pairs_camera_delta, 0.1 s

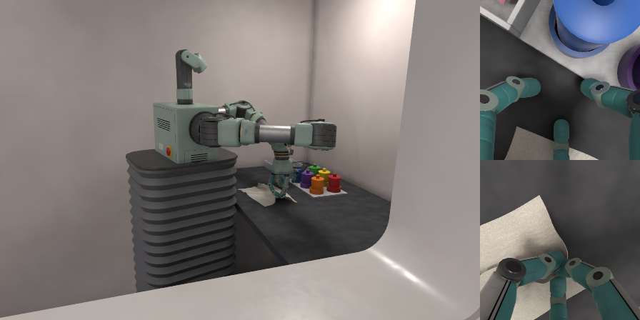R 180 144 1401, 3 99 14, -63 13 -77, 6, tips 0 -4 145, -6 5 144, -19 9 142. L 226 103 1629, 23 85 47, 96 -13 -24, 51, tips 0 33 146, 28 -16 147, -32 -16 146. Base. Camera 1396, 1 -97 -24

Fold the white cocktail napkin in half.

R: position x=+0 y=+0 z=+0 rotation rx=+0.0 ry=+0.0 rz=-0.1 grip=+10 thumb thumb_x=+0 thumb_y=+20 thumb_z=-13 index index_x=-19 index_y=-20 index_z=-20 middle middle_x=+15 middle_y=-7 middle_z=-7 | L: position x=-11 y=-14 z=-5 rotation rx=+0.1 ry=-0.1 rz=+0.2 grip=+6 thumb thumb_x=+0 thumb_y=+1 thumb_z=+0 index index_x=+2 index_y=-1 index_z=+0 middle middle_x=-3 middle_y=-3 middle_z=+1 | base forward=+0 left=+0 turn_left=+0.0
